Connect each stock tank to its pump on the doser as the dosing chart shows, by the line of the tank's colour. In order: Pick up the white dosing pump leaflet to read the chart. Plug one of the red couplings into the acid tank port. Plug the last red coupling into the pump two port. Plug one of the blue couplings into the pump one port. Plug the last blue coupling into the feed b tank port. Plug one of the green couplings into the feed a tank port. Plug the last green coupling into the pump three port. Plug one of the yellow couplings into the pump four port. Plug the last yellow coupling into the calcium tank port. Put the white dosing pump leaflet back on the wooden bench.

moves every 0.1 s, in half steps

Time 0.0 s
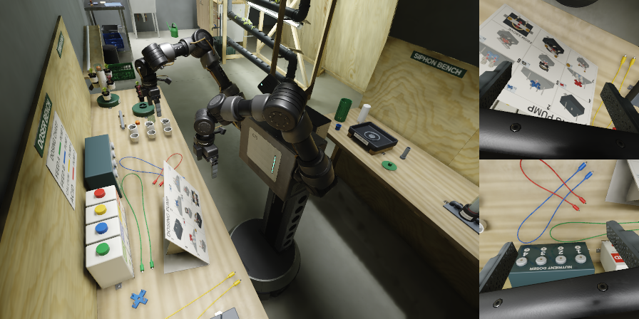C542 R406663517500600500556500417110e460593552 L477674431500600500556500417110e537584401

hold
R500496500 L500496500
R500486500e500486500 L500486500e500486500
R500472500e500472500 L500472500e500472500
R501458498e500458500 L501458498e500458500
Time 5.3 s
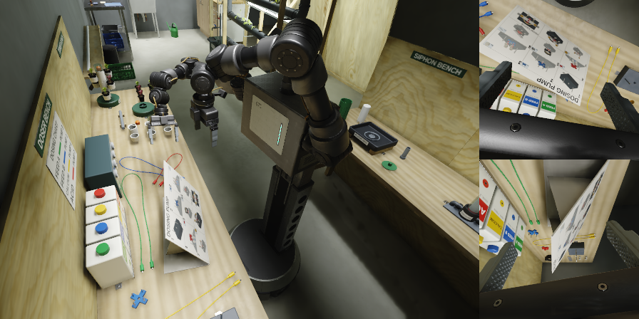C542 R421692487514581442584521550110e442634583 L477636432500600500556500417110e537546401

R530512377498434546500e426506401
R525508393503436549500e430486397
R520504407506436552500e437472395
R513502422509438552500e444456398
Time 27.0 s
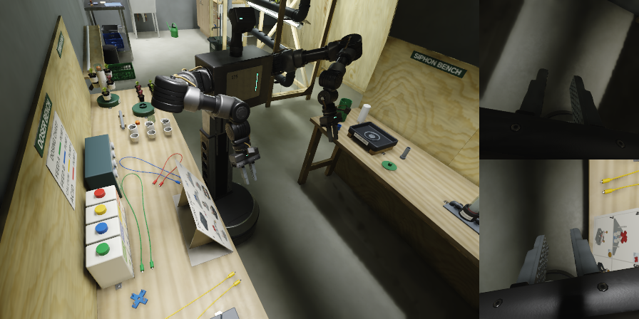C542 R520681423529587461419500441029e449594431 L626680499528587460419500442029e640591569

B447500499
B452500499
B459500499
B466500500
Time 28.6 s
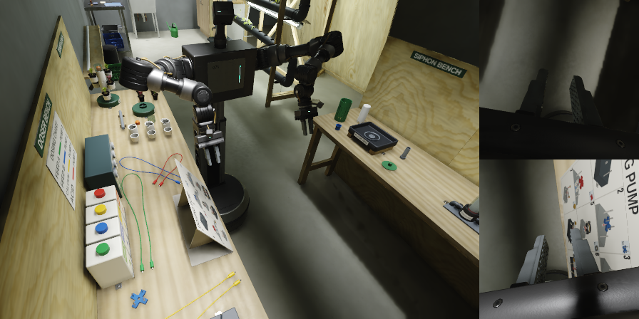C542 R481681445522587457411500454029e412594463 L597681505522587456411500454029e620591573

B500500442
B500500437
L497498500 B500500432
B500500427
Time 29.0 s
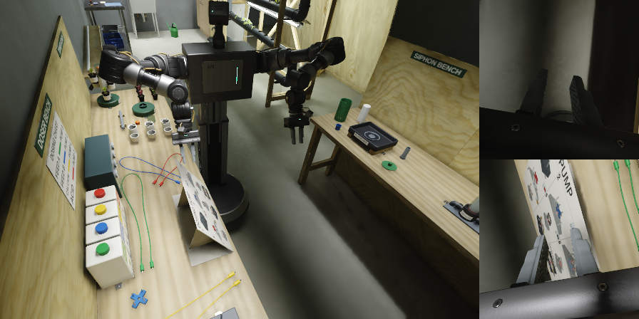C542 R453681447514587454404500471029e389594477 L578681485514587453404500471029e613591547

L498500499 B500500423
R499500502 B500500420
B500500418
B500500416
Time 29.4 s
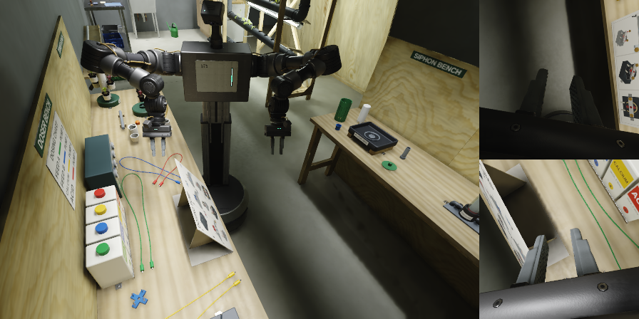C542 R419681456503587452400500494029e363594501 L549681463503587451400500494029e598591516

B500500415
B500500413
B500500414
B500500415
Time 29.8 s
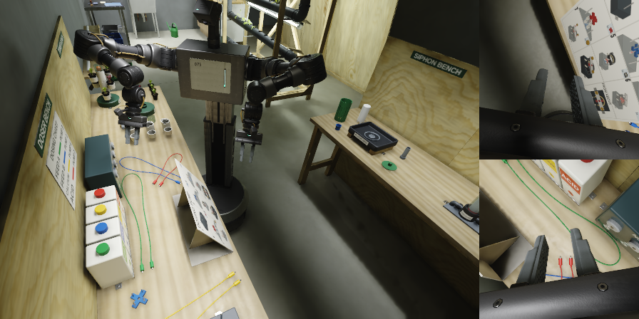C542 R385681475491587452402500519029e343594532 L513681449490587452402500519029e573591488

B500500416
B500500418
B500500420
B500500423
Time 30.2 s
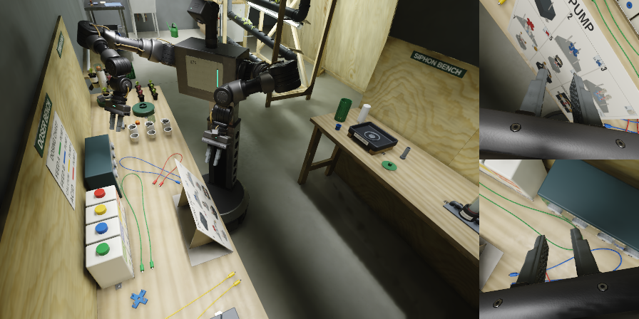C542 R358681500479587456410500543029e331594566 L476681445479587456409500542029e544591467

B500500428
B500500433
B500500438
B500500442
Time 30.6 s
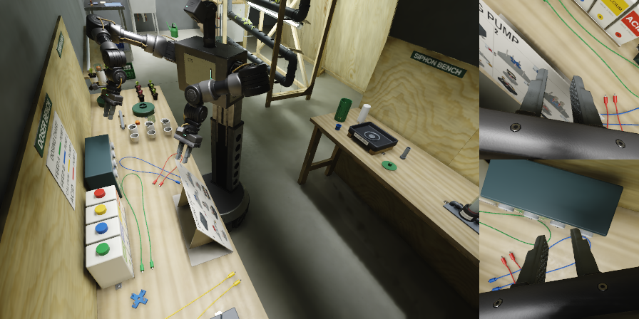C542 R341681526471587461420500560029e328594596 L445681448471587461420500560029e516591456

R501500498 B500500448
R501500498 B500500455
L503500500 B500500461
B500500468
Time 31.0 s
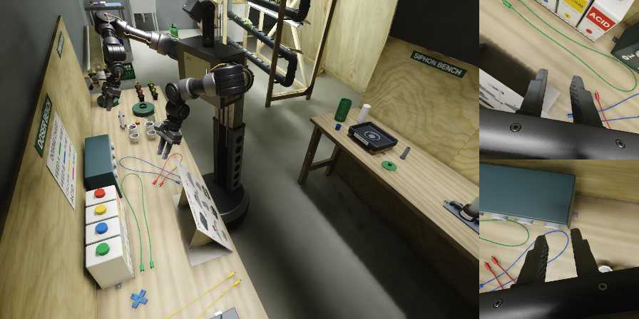C542 R332681545466587466429500571029e329594616 L425681454465587465429500570029e496591452

B500500475
R503498497 B500500483
L504500498 B500500490
hold
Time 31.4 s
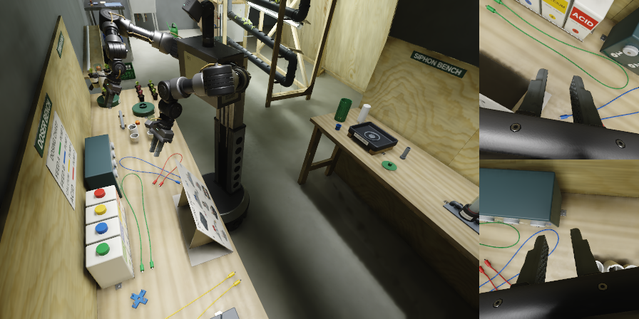C542 R330681553464587468433500574029e330594624 L417681457464587467433500574029e488591451

R501500498
hold
hold
hold
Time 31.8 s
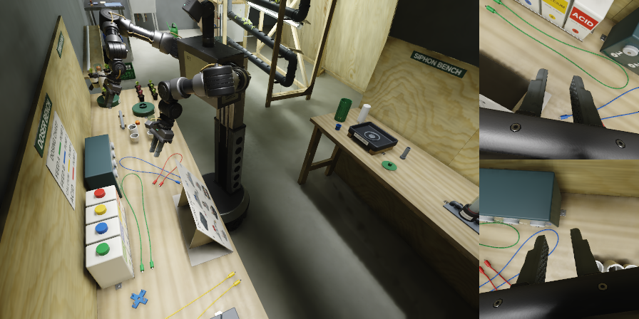C542 R330681553464587468433500575029e330594624 L417681456463587467433500574029e488591451

L498508509500498500500
L497518516499496502500
L496534530499492502500
L491548545497486503500
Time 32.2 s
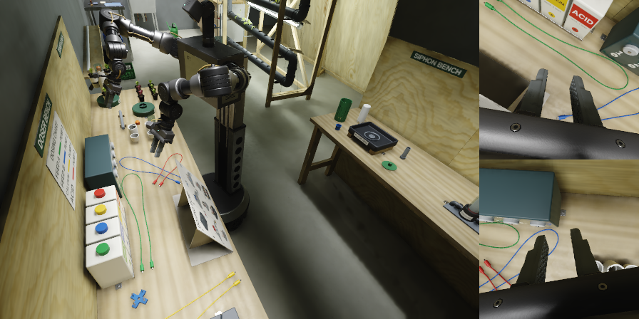C542 R330681553464587468433500574029e330594624 L417684459464587466431500573029e484593451

L488568563496482502500
L485582577495478503500
L486592585495476503500e330552572
L485594586496474505500e328562596
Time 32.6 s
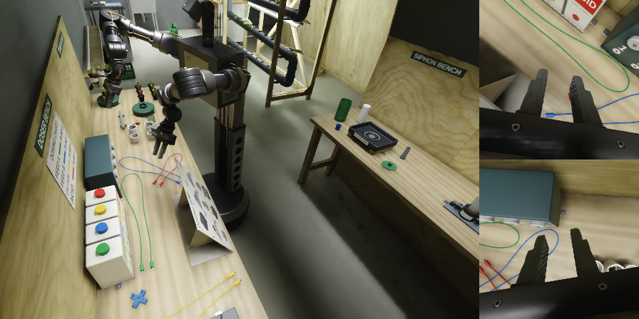C542 R330681553464587468433500574029e330594624 L415699473467585459422500562029e458600460

L485596589495474503500e331566617
L486596588495474503500e343570640
L486594588495474503500e368580645
L487594583495476503500
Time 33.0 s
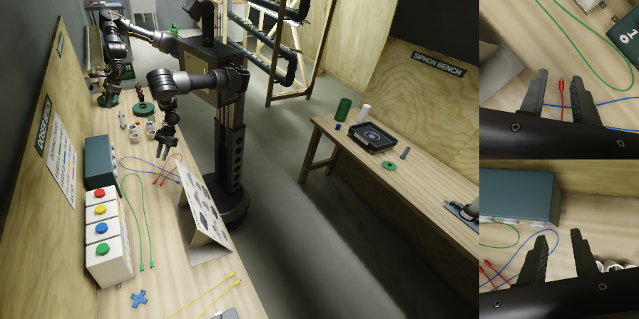C542 R330681553464587468433500574029e330594624 L412718489473583451412500548029e428614485

L489596575496478502500
L492596559496482502500
L497596541499488502500
L497588526499494502500
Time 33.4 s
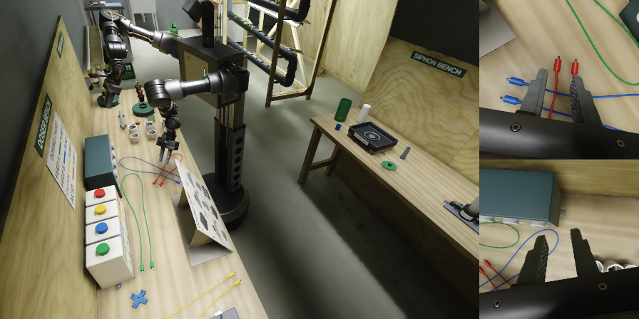C542 R330681553464587468433500574029e330594624 L410736502478581446407500537029e418634502

L500576513499496502500
L500558506
L502538501500500500500
L500522500
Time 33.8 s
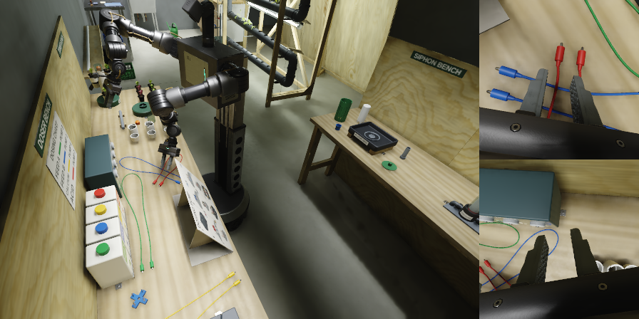C542 R330681553464587468433500574029e330594624 L410748504479581445406500535029e419645505

hold
hold
L500500500
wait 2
L498506496e509514486
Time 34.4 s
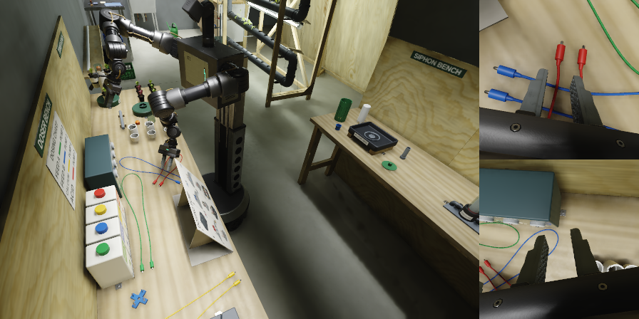C542 R330681553464587468433500574029e330594624 L410750503479581445407500536029e419646505

L496512489e515522476
L492526478500498500500e523532467
L489536467e523532470
L487546463502498501500e533544460
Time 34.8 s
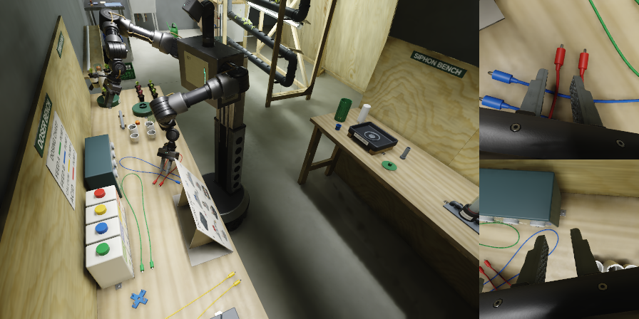C542 R330681553464587468433500574029e330594624 L408754500480581445406500535029e423652499

L485550462e541552454
L487548463e543554458
L489544467e538546467
L492532478e529534478
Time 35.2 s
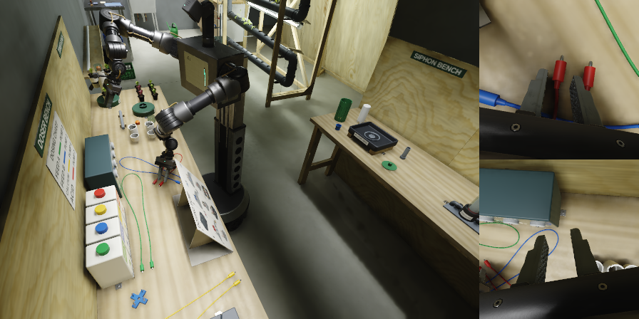C542 R330681553464587468433500574029e330594624 L406763493480581445406500534029e430661492

L496520486500500500500e520522485
Le511512493
L498504499
hold
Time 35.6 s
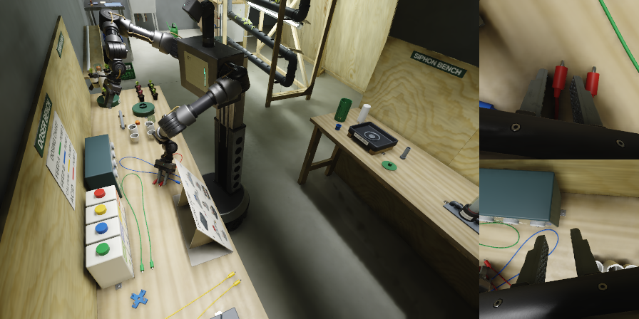C542 R330681553464587468433500574029e330594624 L405766491480581445406500534029e433664490

hold
L500500500500500500471
hold
hold
hold
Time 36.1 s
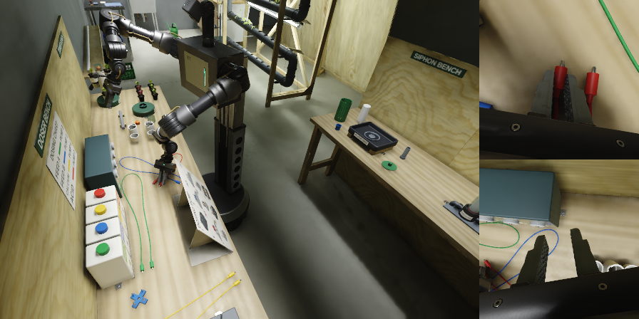C542 R330681553464587468433500574029e330594624 L405766491480581445406500534014e433664490

hold
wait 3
R507504495500498500500 L501492498
R517512489500496500500 L501482498
R534524479499494502500 L500468500
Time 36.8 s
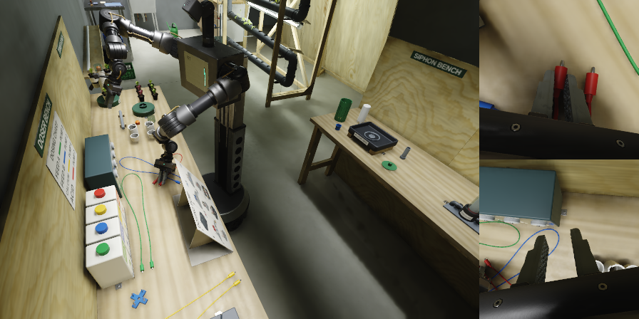C542 R331682552464587467432500574029e330594623 L405765491480581445406500534013e433663489

R547534469499490502500 L501456498
R564546457497486503500 L498442493500502500500
R577556449497484503500 L496432483500506500500
R586562444496482502500e521536397 L494432469500514500500
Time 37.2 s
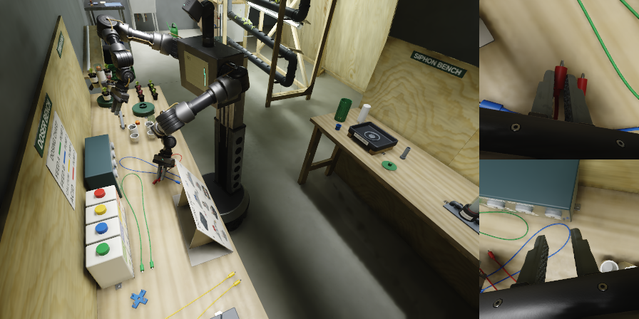C542 R342690545466586463427500568029e331599610 L405754490479581445407500536013e432656486

R590564440496482502500e526540394 L492436454500522500500
R590564440496482502500 L487446437500532500500
R593564439495480503500 L482452425500538500500e577444402
R591566441495480503500 L481458416500542500500e615466385
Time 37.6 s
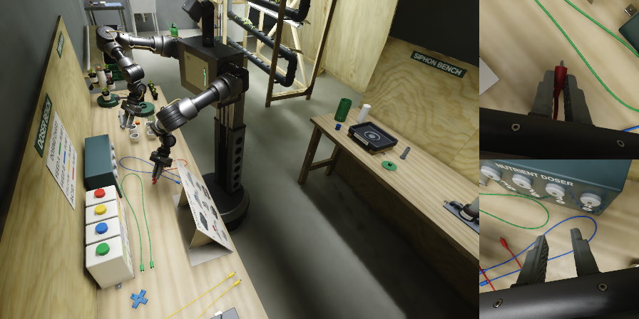C542 R359703533469585457419500558029e337608589 L402743479469581450415500553013e440644472

R591566441497480503500 L481458411500544500500e641480386
R591564441496482502500 L481458408502546501500e639470403
R593564442496482502500 L481456408500546503500e632472423
R590564445496482502500 L480456415500546503500e613470443
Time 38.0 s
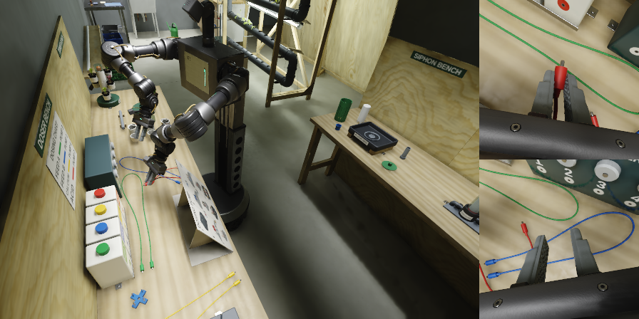C542 R377715521473583451412500548029e347621572 L398735462457581461434500575013e464638453

R588566446496480502500 L482460422499542502500
R583568447496482502500 L483466433500536503500e569480474
R575572451494484500500 L487474447502528501500e554494483
R559576461496488502500 L491482464500520500500e535500490
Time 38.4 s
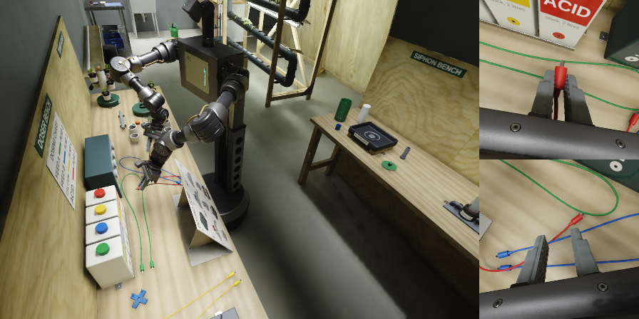C542 R393729511478582447407500537029e358635562 L395729448448581473454500589013e479635447

R544580472497490500500 L497490479500512500500
R527578483 L498496493
R514572493498496499500e503574518 L498498499
R501556498e496562523
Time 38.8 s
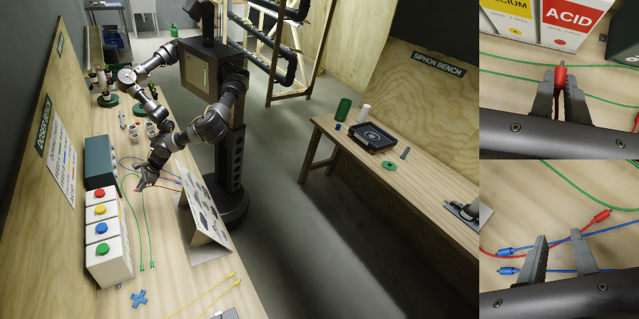C542 R400744506481581445405500533029e362649560 L395728446446581476459500591013e481635446

R497542503
R499524502
hold
hold
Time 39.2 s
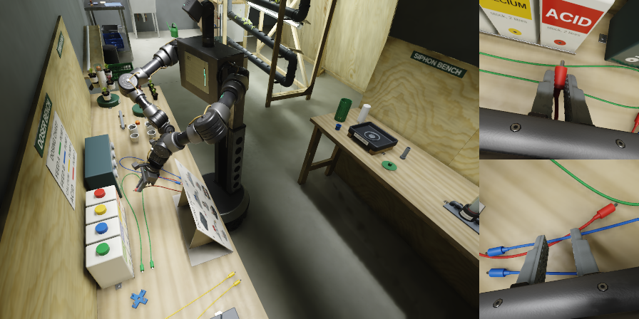C542 R400750507481581445405500532029e362654563 L395728445446581476459500591013e481634446

R500500500
hold
hold
hold
R499498502 L500500500
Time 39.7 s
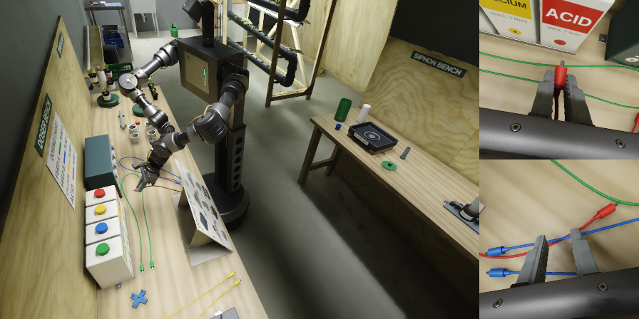C542 R400750507481581444405500532029e362654563 L395728446446581476459500591013e481635446

R495490503 L497504500
R488478508500502500500 L494512498
R478458513500504500500 L488524495
R468438520500506500500 L484536494
